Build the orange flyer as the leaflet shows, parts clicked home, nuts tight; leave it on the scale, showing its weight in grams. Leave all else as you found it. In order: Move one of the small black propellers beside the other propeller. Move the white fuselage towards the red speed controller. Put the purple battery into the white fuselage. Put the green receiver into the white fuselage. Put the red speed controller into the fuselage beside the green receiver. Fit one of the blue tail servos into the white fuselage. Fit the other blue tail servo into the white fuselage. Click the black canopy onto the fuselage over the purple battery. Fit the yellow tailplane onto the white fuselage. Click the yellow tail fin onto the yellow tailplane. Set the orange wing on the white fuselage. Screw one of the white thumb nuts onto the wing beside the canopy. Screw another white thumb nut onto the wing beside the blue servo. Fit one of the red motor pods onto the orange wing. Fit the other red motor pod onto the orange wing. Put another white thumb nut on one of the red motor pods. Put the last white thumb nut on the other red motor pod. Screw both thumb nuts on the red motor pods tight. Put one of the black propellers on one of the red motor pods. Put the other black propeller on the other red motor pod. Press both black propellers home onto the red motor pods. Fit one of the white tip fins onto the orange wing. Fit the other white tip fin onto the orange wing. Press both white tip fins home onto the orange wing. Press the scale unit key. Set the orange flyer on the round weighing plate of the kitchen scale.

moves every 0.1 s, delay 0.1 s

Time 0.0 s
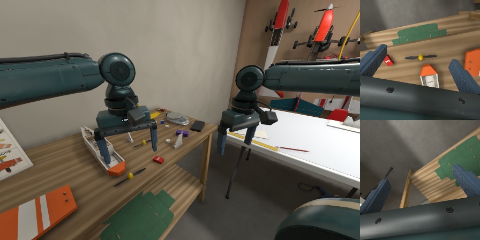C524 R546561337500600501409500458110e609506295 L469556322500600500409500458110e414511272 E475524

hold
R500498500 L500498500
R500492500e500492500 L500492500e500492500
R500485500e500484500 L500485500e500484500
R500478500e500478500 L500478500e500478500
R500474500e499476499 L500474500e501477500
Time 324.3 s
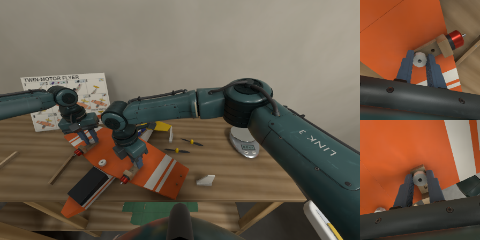C537 R462601318499600500577500436023e536532311 L407601345500600500404500473023e379531277 E500538

R500500501500501500490
R500500502500500500500
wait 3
L500500499500501500500
R500500501501502500500 L500500499500499500500
R500500501501514500500
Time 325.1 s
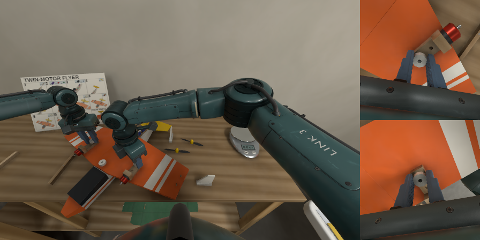C537 R462601319499600500572500431022e536532311 L407601345500600500401500485022e378531276 E500538

R500500500501526500500
R500500500500522500500
Re499495499
hold
hold
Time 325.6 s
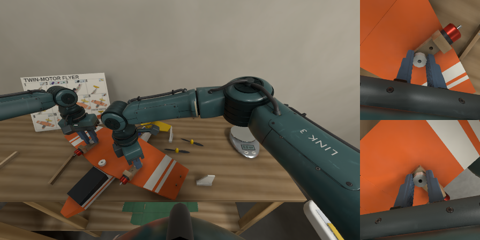C537 R462601318500600500554500416022e536531311 L407601345500600500401500485022e378531276 E500538

R500500501500502500514 L501500499499500500514
hold
hold
hold
R500498500 L500498500
R500491500 L500491500
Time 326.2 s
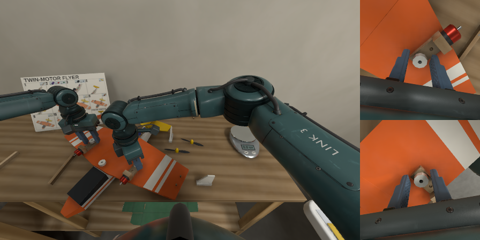C537 R462601319500600500553500415036e536531311 L407601344500600500401500485036e379531277 E500538

R500483500 L500483500e500492498
R500482499 L500481500e500490497
R500483499 L500483500
R501481500 L500481500
R503479503500502501500 L502477499500502500500
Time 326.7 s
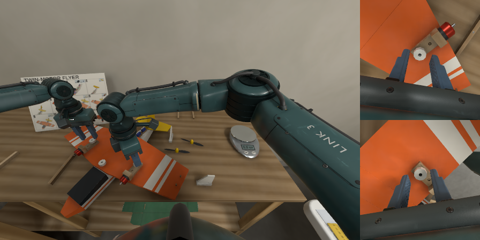C537 R462594319500600500553500415036e536527311 L407593344500600500401500485036e379528276 E500538

R515488511499508504500 L507477495500510500500
R528499521498514507500 L513482490500520500500
R537509528497518509500 L517486487500528500500
R539514530497520510500e552510507 L520489485500531500500
R539516529497520510500e552510503 L521491483500532500500
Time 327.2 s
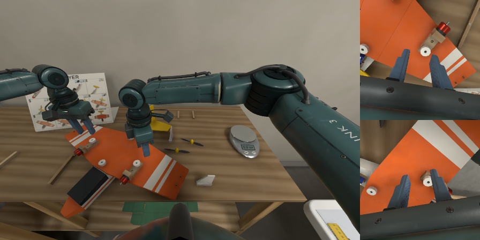C537 R472590326491600498537502407036e551527314 L411583341500600500400500510036e378526274 E500538

R539516530497520510500 L522490482500532500500
R539516531498520510500 L522490482500532500500
R539516531499520510500 L521491483500532500500e501495499
R539515532501520510500 L520492484499532500500e502494501
R539515532502520510500 L520491485499532500500e501496501
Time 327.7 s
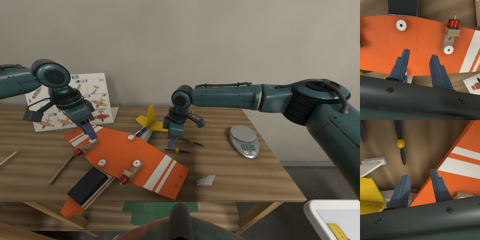C537 R493598342473596501501501400036e577534313 L423578332500600500422500563036e377525272 E500538

R539515533502520510500 L520491485500531500500e502496502
R538516532502519510500 L518492485500529500500
R535514529502518509500 L516493487500525500500
R529513524501515507500 L513495490500520500500
R517514515501509504500 L509496494500513500500
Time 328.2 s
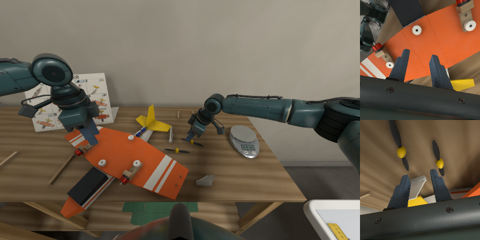C537 R513606359459590516466501406036e595542307 L432574324500600500466500594036e378523273 E500538

R507515507 L505498496500508500500
R502510502500501500500
hold
hold
hold
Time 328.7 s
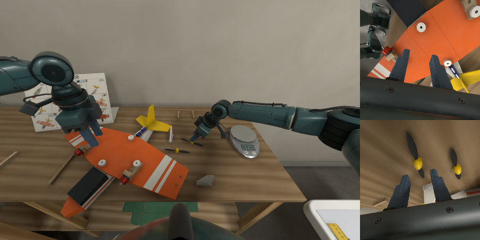C537 R518612363458588520458500409036e598546305 L435573322500600500479500598036e378522273 E500538

hold
R497506502500499500500
R494513504
R495518503500499500500e493506503
R498519501
R500516501 L500499500
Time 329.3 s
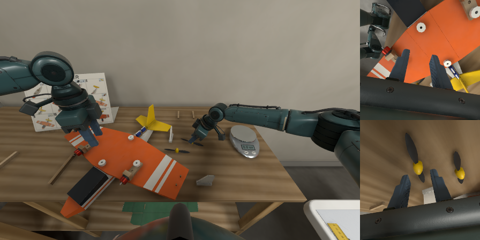C537 R517617364457588519459500409036e595547306 L435573322500600500479500598036e379522273 E500538

R500512500
R500506500
hold
hold
R500500500500500500464
hold
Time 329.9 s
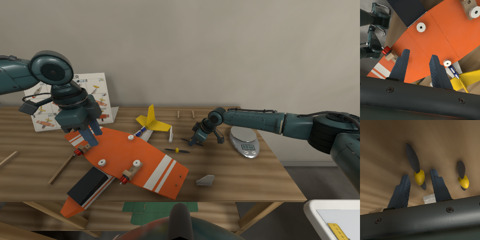C537 R516621364457588519459500409036e594550307 L435573323500600500479500598036e378522273 E500538

hold
hold
hold
hold
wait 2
R500489500 L501490500
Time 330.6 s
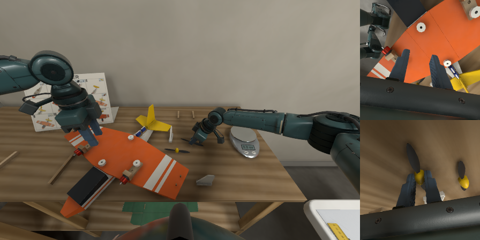C537 R516621364457588519459500409017e594550307 L435573323500600500479500598036e378522273 E500538

R504478498 L503483501
R518472492499500498500 L515490506499503503500e514487517
R533474484498501495500 L529506511499505507500e526484532
R544477479497502494500 L538519515499506510500e535486541
R548479477496502493500 L539525516499507510500e540492543
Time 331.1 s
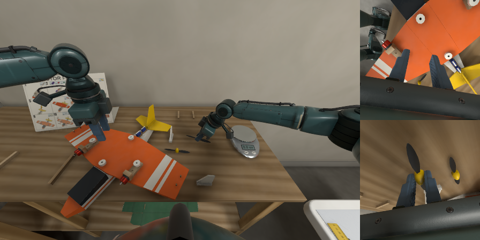C537 R526610360461590519458501409017e601544303 L443571326494600499483500599036e384518280 E500538

R548479476495501493500 L539527516499507509500e544497542
R548480476496501493500 L540527516499507509500e547500539
R549481476496501492500 L540527515499507509500e550503536
R549480476496501492500 L539526516500507509500e552506532
R549479476495502493500 L539526517500506509500e553509527
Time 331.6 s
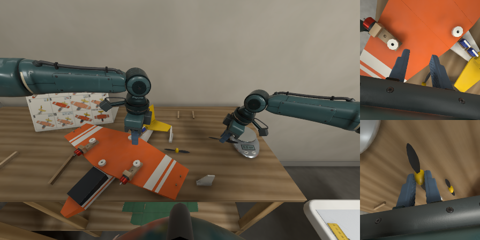C537 R551599348474595514456501410017e617536290 L463585334476597498496501600036e408516301 E500538

R549480476495502493500 L539526517501506509500
R549480477496501493500 L540526517501507509500
R549479477496501493500 L539526516501507509500
R549479476496502493500e515496469 L539526516501507509500
R549479476495502492500e513496470 L538525517501507509500
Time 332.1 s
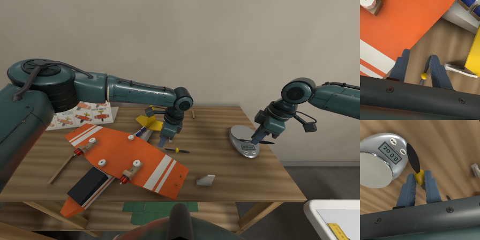C537 R576588336486599508453500412017e628533273 L484598343460592502507501600036e437524313 E500538

R547480477495501493500 L534523515502506508500
R544482479496501494500 L527521512501505506500
R537484483497501494500 L516518508501503503500
R528488486497501495500 L506515504
R518492492 L501509501
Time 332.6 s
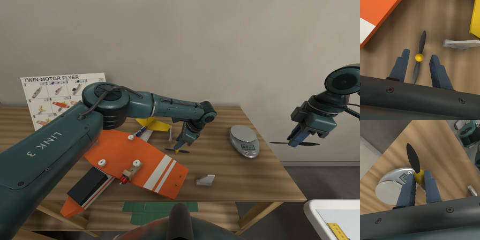C537 R598579325497600502451500413017e634533259 L497609349450587507515501599036e461535313 E500538

R511495495499500498500
R506498498 L500501500
hold
hold
hold
L499507500
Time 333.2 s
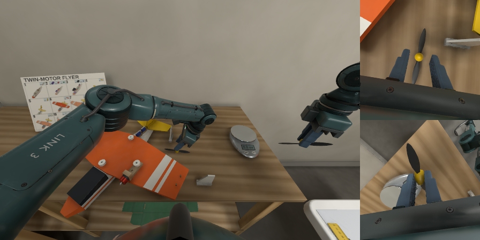C537 R603577323500600500451500413017e635534256 L498611349451587508516500599036e462537313 E500538

L498514501500501500500e503505500
L499518501
L500517501
L500515500
L500511500
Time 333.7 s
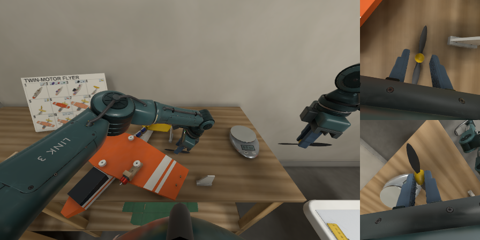C537 R602578323500600500451500413017e635534256 L497618349451587508516500599036e463540313 E500538

L500506500
hold
hold
L500500500500500500464
hold
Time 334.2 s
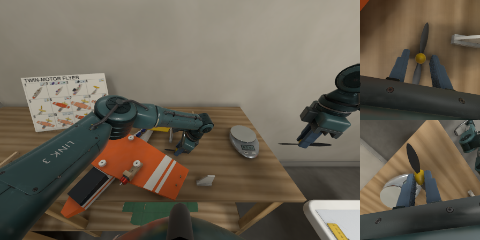C537 R602578323500600500451500413017e635534256 L497621349451587508516500599036e464543313 E500538

hold
hold
hold
hold
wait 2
L500491500
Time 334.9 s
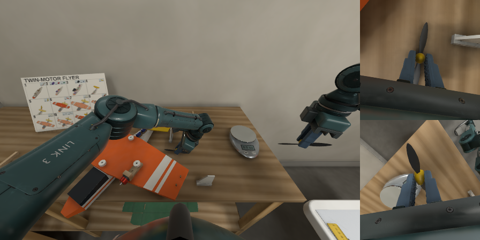C537 R602578323500600500451500413017e635534256 L497621349451587508516500599017e464543313 E500538

L500481500
L500467500
L500458500e494473500
L500450500e494469499
L500446499e493468497
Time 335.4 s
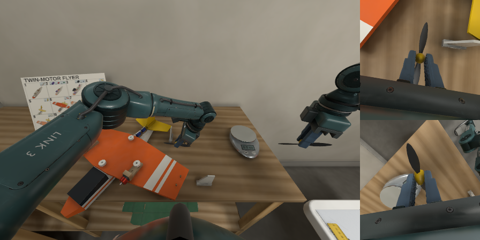C537 R602577323500600500451500413017e635533256 L497606349451587508517500599017e462535313 E500538

L498445499e494468496
L496447498500499500500
L488451494500496499500
L478457490500492497500
L466470485501484493500
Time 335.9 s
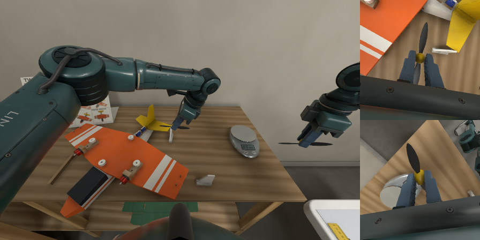C537 R602577323500600500451500413017e635534256 L494578348452587507513500599017e456518311 E500538

L459484481501476489500e441485495
L454494479501473487500e435490491
L453499478501474488500
L452502478501475488500
L452501479503475489500
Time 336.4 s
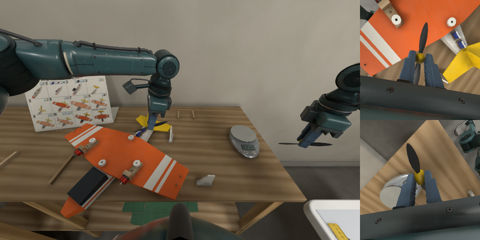C537 R602577323500600500451500413017e635534256 L472572337470595494472498596017e426511307 E500538

L451501480505475490500e436503467
L452501480506476491500e440504461
L453500481506476491500
L455500483506477491500
L461500486505481493500
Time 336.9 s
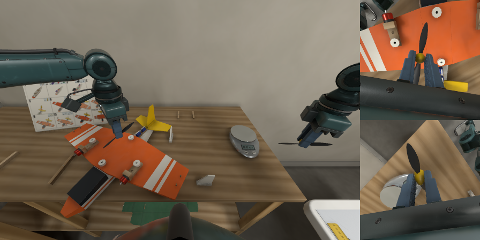C537 R602577323499600500451500413017e635534256 L447573327491599495433498574017e393514289 E500538

L469500489504485495500
L480500492503490497500
R500500500 L488500495502494498500
L494500498501497499500
hold
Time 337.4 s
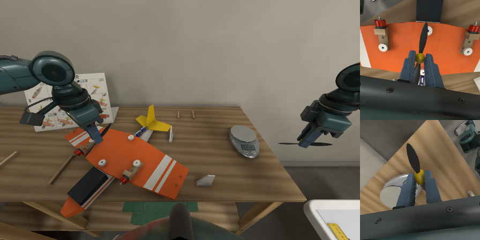C537 R602577323500600500451500413017e635534256 L435573322500600500419499559017e379521273 E500538

hold
hold
B499501500
B498504500
B495508500
B492513500
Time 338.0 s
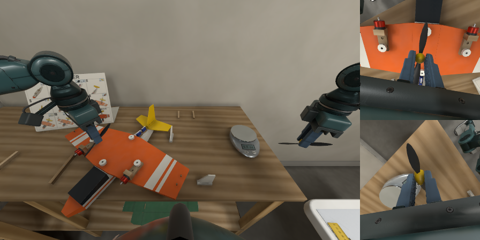C537 R602577323500600500451500413017e635534256 L435573322499600500419499559017e379521273 E500538

B490517500
B488521500
B485525500
B483529500
B481531499
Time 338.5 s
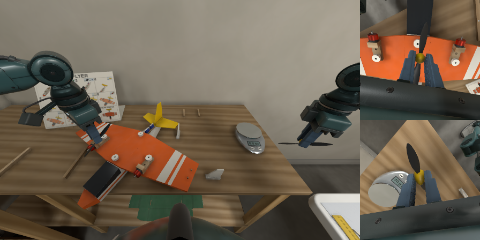C538 R602577323500600500451500413017e636534257 L435573322499600500419499559017e380521274 E500538

B480534499
B478536500
B477538500
B477538500
B477539500
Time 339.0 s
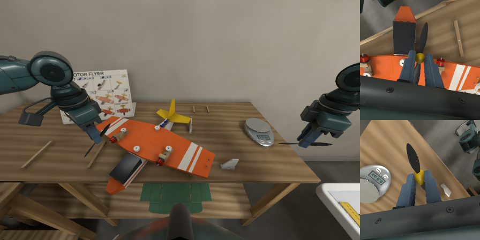C537 R602577323500600500451500413017e637534258 L435573322500600500419499559017e381521274 E500538

B476539500
B476539499
B477538499
B478537500
B479535500
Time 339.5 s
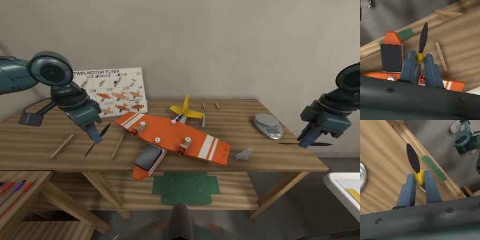C537 R602577323500600500451500413017e637534257 L435573322500600500419499559017e380521274 E500538

B481533500
B483530500
B484526500
B486522500
B488519500
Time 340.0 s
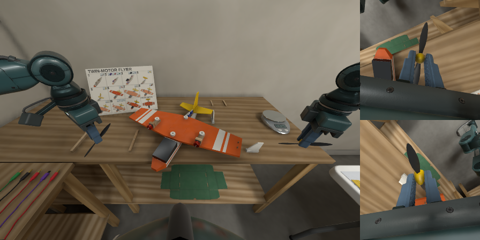C537 R602577323500600500451500413017e636534257 L435573322500600500419499559017e380521274 E500538

B491515500
B494511500
B497506500
hold
hold
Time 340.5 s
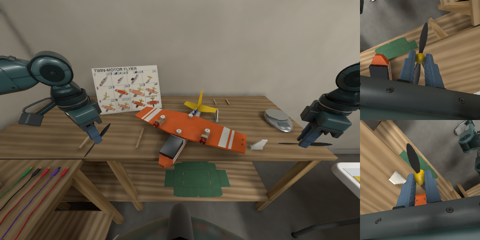C537 R602577323500600500451500413017e635534256 L435573322500600500419499559017e379521273 E500538

R500490500 L501489501
R497481500500499499500 L502481504500499498500
R486486501500491494500 L510491514503494489500
R474499503499483488500 L517510525505489480500
R464510505498478483500 L522523534507486473500
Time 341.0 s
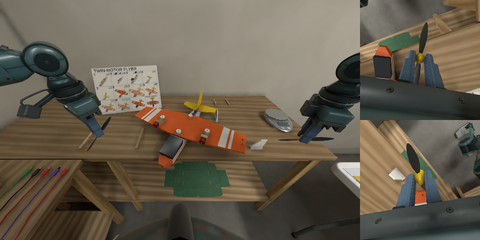C537 R598572324505600501458503409017e634532259 L438569326509600503416506554017e379521273 E500538

R460515506497476482500 L523527537508485471500
R459517507498475482500e475486546 L524528538508485471500
R460517507498474482500e469486547 L524528539509485471500
R459516507498474482500e464487547 L523527540512485472500
R459516508498475482500e457484546 L521527541515485473500
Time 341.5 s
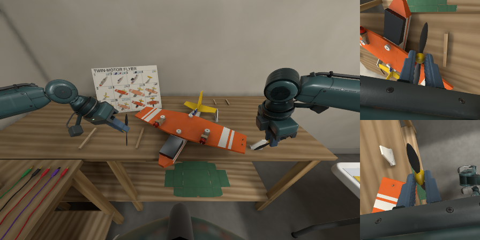C537 R577580327536593506503505400017e623525280 L450583345552582524417543535017e376532272 E500538

R458516509502475483500e453483542 L521526540517485474500
R458515510505475484500e447481537 L520525538517485475500
R460514510507477486500e447487532 L516521532514486479500
R463513510509479488500e452494527 L512517527512488482500e507538508
R462513510510478488500 L507516519509492488500
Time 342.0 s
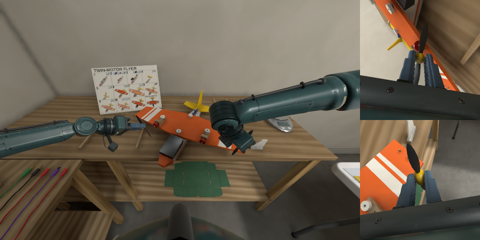C537 R556588331554578532547504412017e598517302 L460595364569545557432567531017e378546276 E500538

R458514511511476487500 L503519510504495494500
R454514511511475487500 L501514503
R453514511512475487500 L500507501
R456513510511476487500
R461513509510479488500
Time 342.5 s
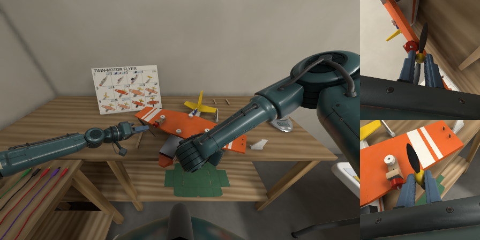C537 R535595336549558565577505437017e569520312 L461601368569535563436570531017e380559276 E500538

R472513506507485492500
R486514503503492496500
R496512501
hold
R500502500
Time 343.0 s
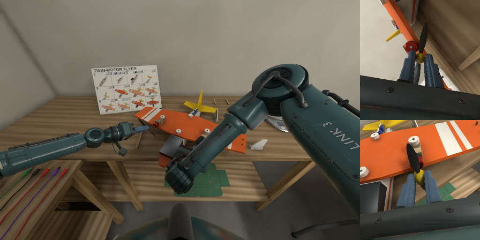C537 R523602338539545580590500456017e554526314 L461601368569535563436570531017e380559276 E500538

hold
hold
L509500496501501500500
L517500493
R500501503 L518500496
R500502506501500501500 L514500502500501500500
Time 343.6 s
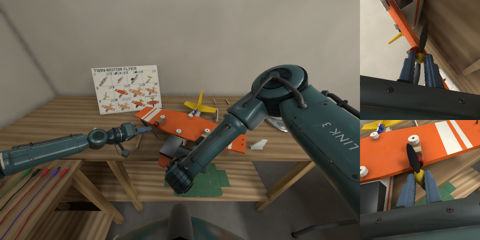C537 R523603338539545580590500456017e554527314 L465601366570535563436570532017e381558277 E500538

R500502506 L508501505
R501500505 L505500505
R502500505 L502499505
R503500505 L502500505
R503500505 L503500505
